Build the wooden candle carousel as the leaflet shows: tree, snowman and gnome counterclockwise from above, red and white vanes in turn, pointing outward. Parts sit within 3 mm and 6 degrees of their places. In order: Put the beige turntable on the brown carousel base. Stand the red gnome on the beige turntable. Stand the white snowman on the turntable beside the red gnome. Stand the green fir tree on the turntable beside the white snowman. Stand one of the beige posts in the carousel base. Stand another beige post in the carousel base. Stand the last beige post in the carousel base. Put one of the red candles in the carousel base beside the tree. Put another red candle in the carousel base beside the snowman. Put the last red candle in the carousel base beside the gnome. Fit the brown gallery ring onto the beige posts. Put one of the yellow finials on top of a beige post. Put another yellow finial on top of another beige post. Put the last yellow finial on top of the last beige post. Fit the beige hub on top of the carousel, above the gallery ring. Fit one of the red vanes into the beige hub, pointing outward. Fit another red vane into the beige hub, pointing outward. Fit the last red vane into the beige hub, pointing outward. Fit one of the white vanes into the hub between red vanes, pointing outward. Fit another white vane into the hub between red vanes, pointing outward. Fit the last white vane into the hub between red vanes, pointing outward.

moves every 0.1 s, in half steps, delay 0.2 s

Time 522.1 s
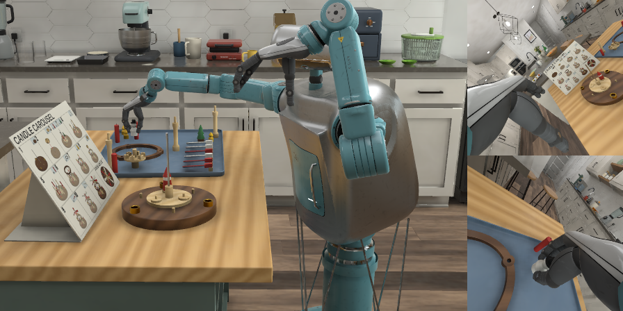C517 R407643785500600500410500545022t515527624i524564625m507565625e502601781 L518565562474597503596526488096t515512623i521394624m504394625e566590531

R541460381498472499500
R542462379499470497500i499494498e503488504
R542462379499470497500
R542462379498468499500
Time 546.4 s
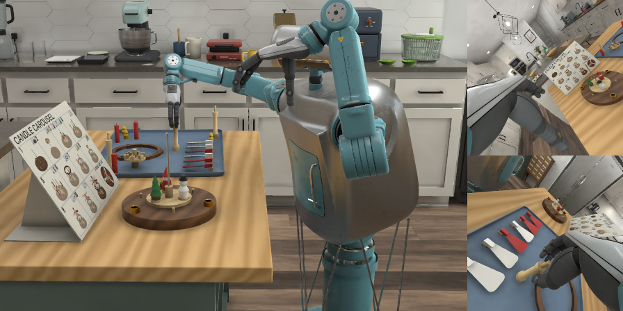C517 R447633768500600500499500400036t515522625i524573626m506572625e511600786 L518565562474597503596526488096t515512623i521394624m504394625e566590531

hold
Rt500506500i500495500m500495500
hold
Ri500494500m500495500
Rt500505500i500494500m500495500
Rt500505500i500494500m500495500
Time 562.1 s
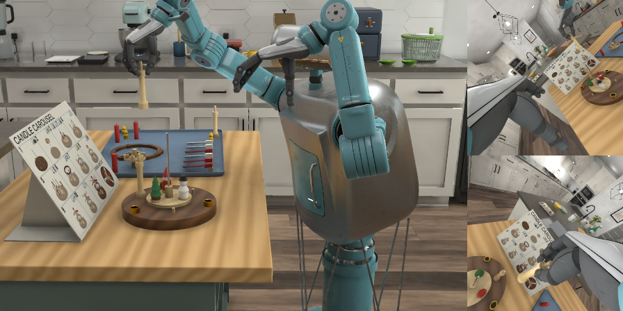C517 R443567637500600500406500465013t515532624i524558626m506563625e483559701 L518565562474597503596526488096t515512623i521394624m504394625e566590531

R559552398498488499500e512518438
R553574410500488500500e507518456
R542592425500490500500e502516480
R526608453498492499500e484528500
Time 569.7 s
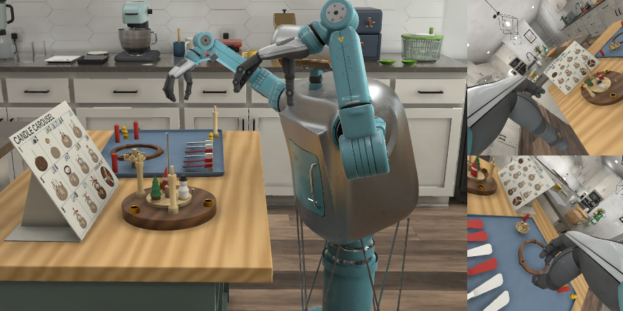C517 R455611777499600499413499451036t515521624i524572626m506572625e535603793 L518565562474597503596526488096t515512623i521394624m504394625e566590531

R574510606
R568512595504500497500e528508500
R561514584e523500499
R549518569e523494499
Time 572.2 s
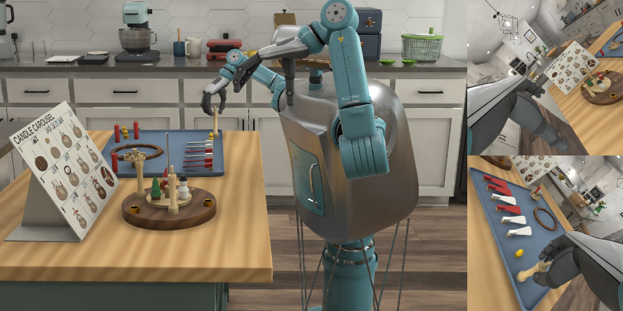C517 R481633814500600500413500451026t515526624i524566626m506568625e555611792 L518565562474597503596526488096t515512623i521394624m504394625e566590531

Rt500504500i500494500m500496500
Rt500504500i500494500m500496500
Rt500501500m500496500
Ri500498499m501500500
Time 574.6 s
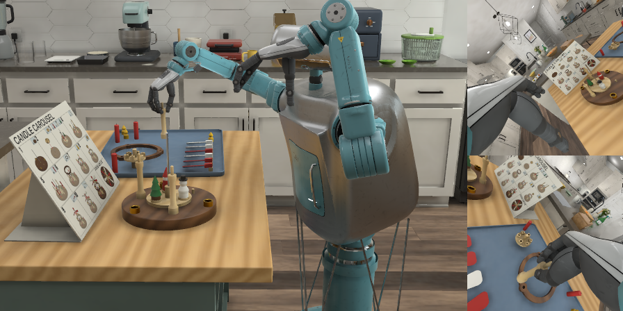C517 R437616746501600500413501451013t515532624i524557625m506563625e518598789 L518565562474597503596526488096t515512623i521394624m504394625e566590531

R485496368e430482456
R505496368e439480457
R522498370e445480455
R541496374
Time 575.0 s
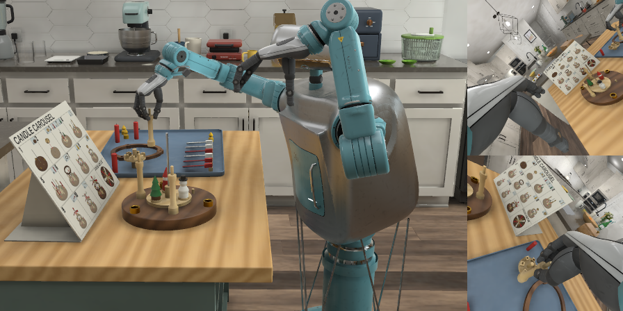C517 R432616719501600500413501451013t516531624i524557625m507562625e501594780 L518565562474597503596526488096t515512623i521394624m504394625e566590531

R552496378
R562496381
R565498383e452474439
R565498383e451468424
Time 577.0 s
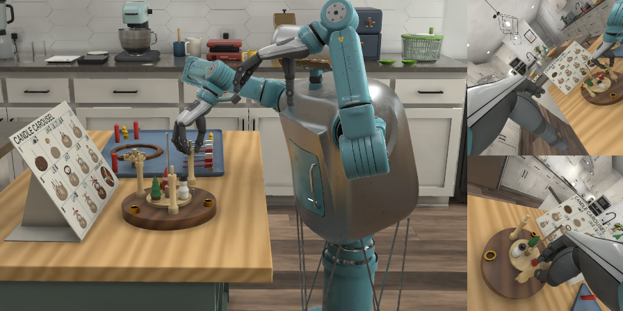C517 R471620641500600500413500451013t515531624i524557625m507562625e471580723 L518565562474597503596526488096t515512623i521394624m504394625e566590531

R508506498499500502500
R504508497
R501510498
R500510500
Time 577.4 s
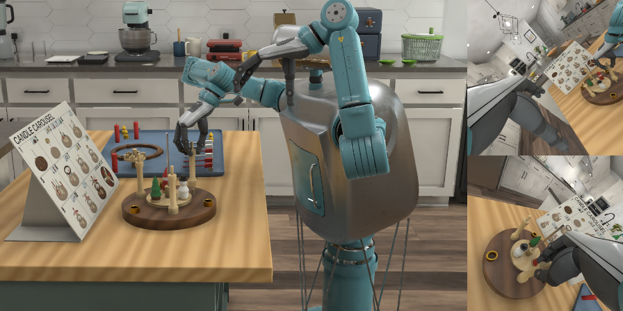C517 R472621640499600499413499452013t515531624i524557625m507562625e471580722 L518565562474597503596526488096t515512623i521394624m504394625e566590531

R500510500
R500510500
R500510500
R500510500
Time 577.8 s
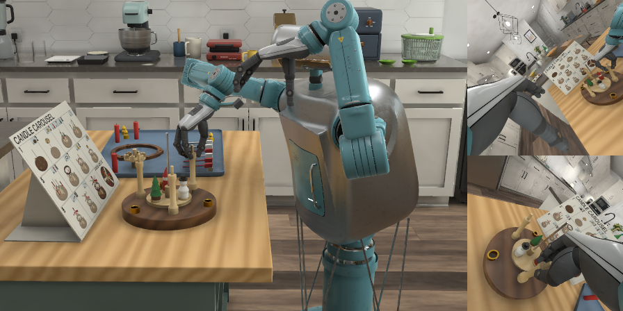C517 R472624640499600499413499451013t515531624i524557625m507562625e471582722 L518565562474597503596526488096t515512623i521394624m504394625e566590531

R500510500
R500510500
R500510500
R500512500
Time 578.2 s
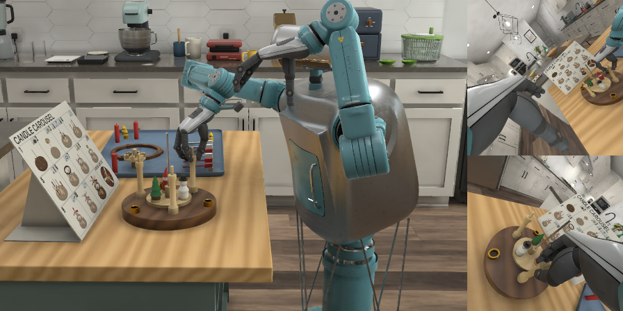C517 R472626640499600499413498451013t515531624i524557625m507562625e471583722 L518565562474597503596526488096t515512623i521394624m504394625e566590531

R500510500
hold
Rt502512497i499495499
hold
hold
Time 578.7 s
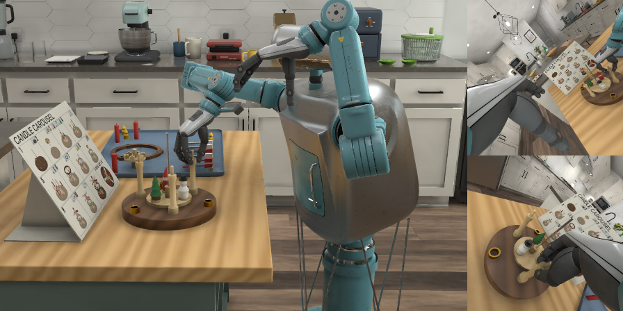C517 R472627640499600499413498451013t515531624i524557626m507562625e470584722 L518565562474597503596526488096t515512623i521394624m504394625e566590531

R500500500
hold
hold
hold
R500500500
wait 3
Rt501509497i499496498m499495498
Rt500503499i500499499m500498499
Rt500499500i500501500m500501500
Rt500499500i500501500
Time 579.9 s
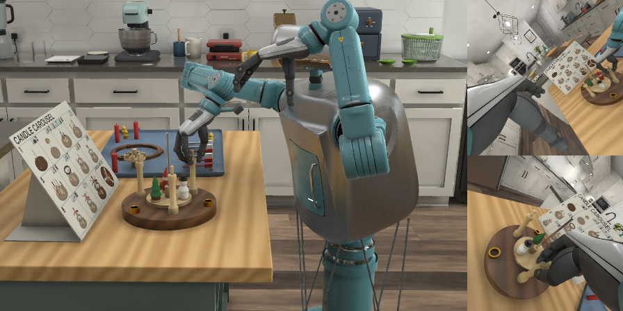C517 R472627640499600499413499451014t516531624i524557626m506562625e470583722 L518565562474597503596526488096t515512623i521394624m504394625e566590531

Rt500498500i500502500m500502500
Rt500498500i500503500m500502500
Rt500495500i500507500m500506500
Rt500494500i500512500m500507500
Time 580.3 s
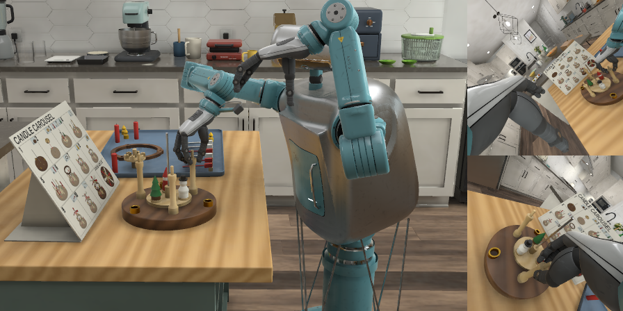C517 R472627640499600499413499451019t515529624i524560626m506565625e470583722 L518565562474597503596526488096t515512623i521394624m504394625e566590531

Ri500509500m500504500
Rm500502500
R500496500
R500478500
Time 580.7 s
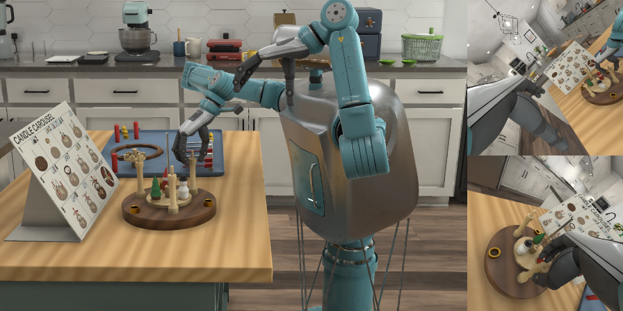C517 R472627640499600499413499451033t515523624i524571626m506570625e470583722 L518565562474597503596526488096t515512623i521394624m504394625e566590531

R497456505
R477442524
R452436544
R430436564
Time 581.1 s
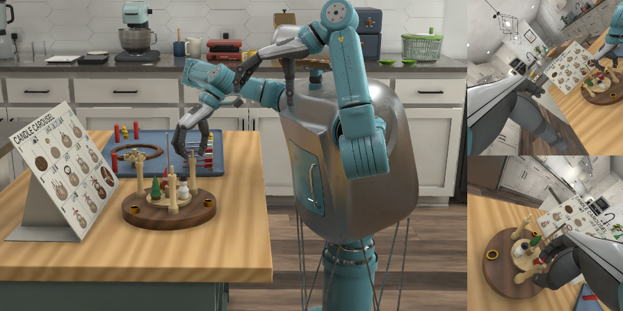C517 R470619642499600499413498451033t515523624i524571626m506571625e471580725 L518565562474597503596526488096t515512623i521394624m504394625e566590531

R417436575
R412438579e521494569
R412440579e521494557
R411442581e518492545
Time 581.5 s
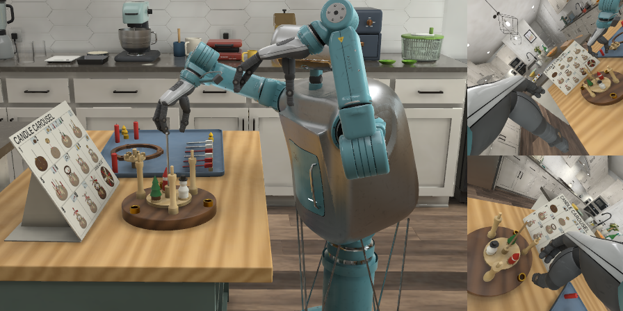C517 R454605657499600499413499451033t515523624i524571626m506571625e475579740 L518565562474597503596526488096t515512623i521394624m504394625e567590531

R411444581503500499500
R411442581
R412442579
R411448581
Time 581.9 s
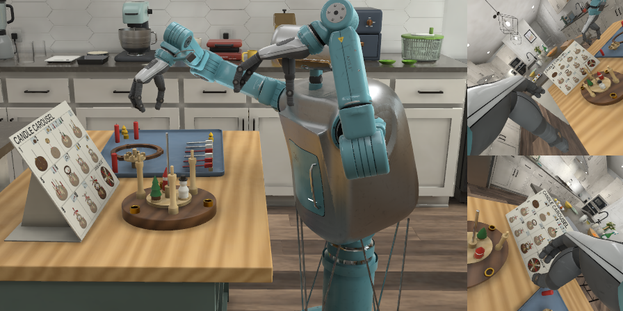C517 R434593674500600499413500451033t515523624i524571626m506571625e478578747 L518565562474597503596526488096t515512623i521394624m504394625e566590531

R410458583
R407482583
R411514581502500501500
R431564562e498526515
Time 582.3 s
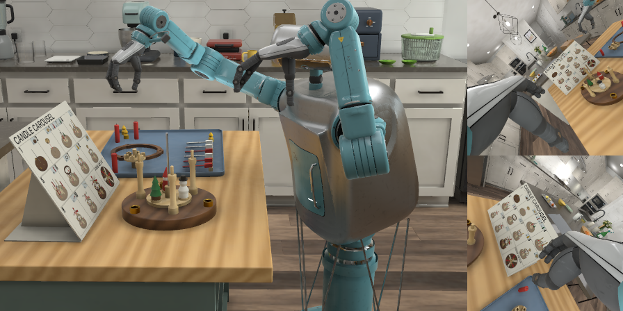C517 R415584691500600499413500451033t515523624i524571626m506571625e478576746 L518565562474597503596526488096t515512623i521394624m504394625e566590531

R455604539
R478624520
R492626507
R499618502
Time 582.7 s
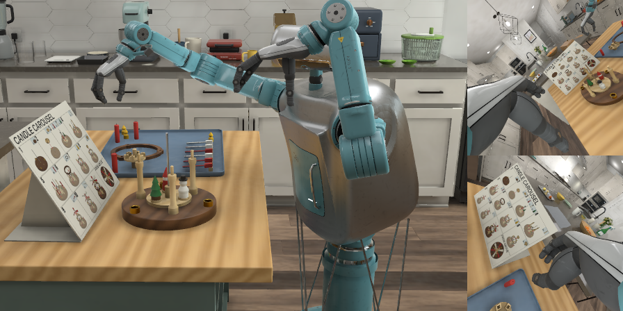C517 R404600701500600500413500451033t515523624i524571626m506571625e477581748 L518565562474597503596526488096t515512623i521394624m504394625e566590531

R500604500
R501586498e506532517
R501572498e507522513
R502554501
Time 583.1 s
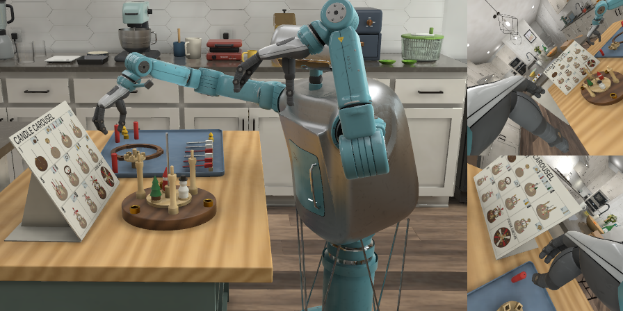C517 R404626701500600500413500451033t515523624i524571626m506571625e479595757 L518565562474597503596526488096t515512623i521394624m504394625e566590531

R501538503
R500520500
hold
hold
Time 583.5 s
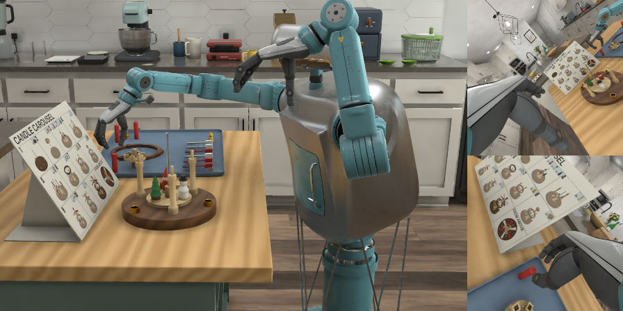C517 R404634701500600500413500451033t515523624i524571626m506571625e480598758 L518566562474597503596526488096t515512623i521394624m504394625e567590531

hold
R500516500
R501532498
R500540500
R500538500
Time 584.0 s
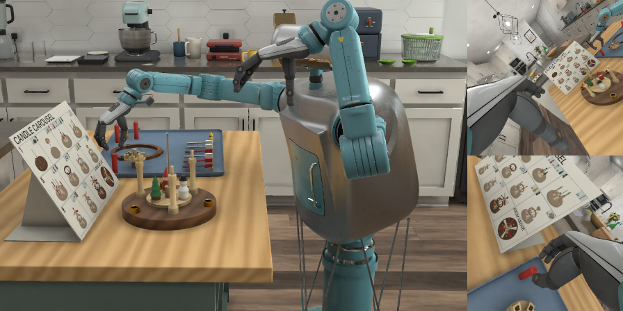C517 R404636701500600500413500451033t515523624i524571626m506571625e480600758 L518565562474597503596526488096t515512623i521394624m504394625e567590531

R500532500
R500522500
R500512500
hold
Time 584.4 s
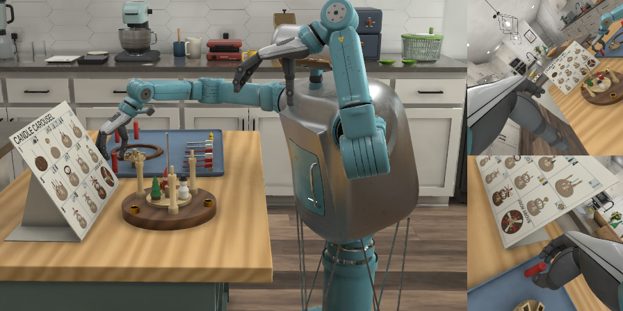C517 R404643701500600500413500451033t515523624i524571626m506571625e480602759 L518565562474597503596526488096t515512623i521394624m504394625e567590531

hold
hold
Rt500504501i500494500m500496501
hold
Rt500505500i500494500m500495500
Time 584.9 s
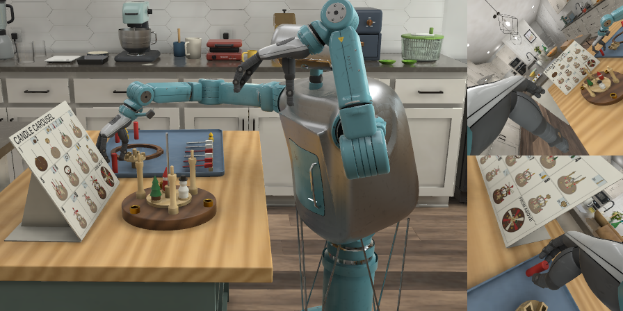C517 R404645701500600500413500451032t515523624i524570626m506570625e480603759 L518565562474597503596526488096t515512623i521394624m504394625e567590531

Rt500506500i500494500m500494500
Rt500506500i500494500m500494500
Rt500505500i500494500m500494500
Rt500506500i500494500m500494500
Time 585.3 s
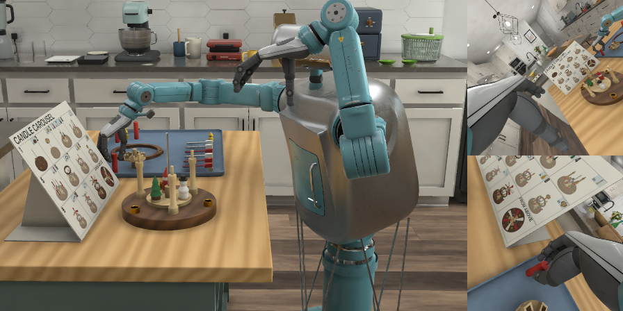C517 R404645701500600500413500451019t515529625i524562626m506564626e480603759 L518565562474597503596526488096t515512623i521394624m504394625e567590531

Rt500506500i499493500m500494500
Rt500504499i499498499m500498499
Rt500509497i499497498m500497498
Rt501514495i499495497m500495497
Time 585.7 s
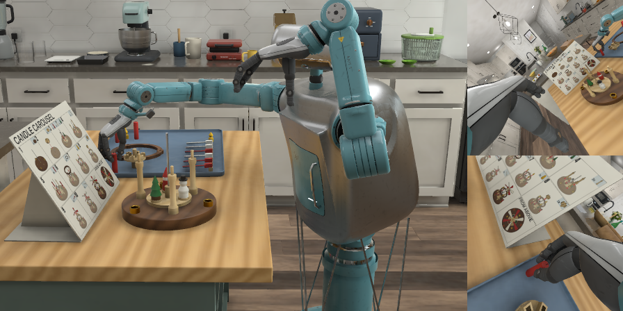C517 R404644701500600500413500451011t515532626i524557626m507559626e480602759 L518565562474597503596526488096t515512623i521394624m504394625e567590531

Rt501515495i499493498m499494497
R500488500i498493498
R500464500t501513496m499493497
R500434500
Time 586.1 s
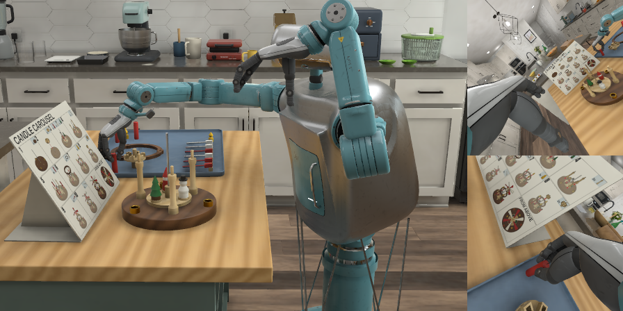C517 R404644701500600500413500451009t515534624i524557626m506560626e480602759 L518565562474597503596526488096t515512623i521394624m504394625e567590531

R500410500
R500390500e493452487
R500378500e491444479
R500370500e488442468
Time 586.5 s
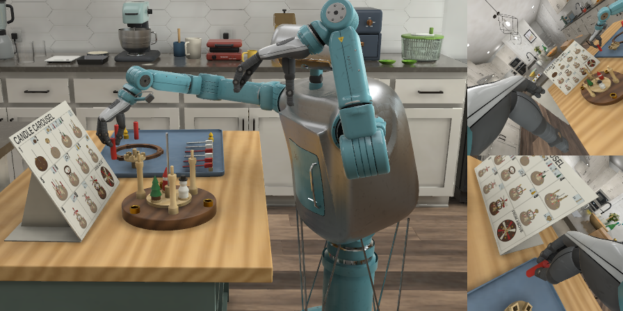C517 R404626701500600500413500451009t515534624i524557626m506559626e479595757 L518565562474597503596526488096t515512623i521394624m504394625e566590531

R500368500e488440459
R500368500500498500500e493434455
R500368500500494500500
R502374492500490500500
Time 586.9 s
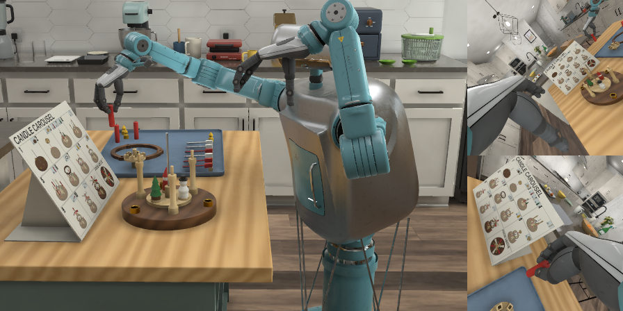C517 R404598701500600500413500451009t515534624i524557626m506559626e477582749 L518565562474597503596526488096t515512623i521394624m504394625e567590531

R508380477500488500500
R517406452502488501500
R527452414502486501500
R535496389502486501500
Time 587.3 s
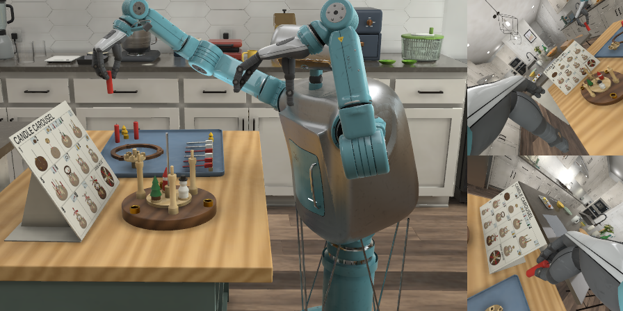C517 R406573696500600499417500444009t515534624i524557626m506559626e478567732 L518565562474597503596526488096t515512623i521394624m504394625e567590531

R538522379500484500500e491512479
R541530378500484500500
R541534378500484500500
R539534377498482499500
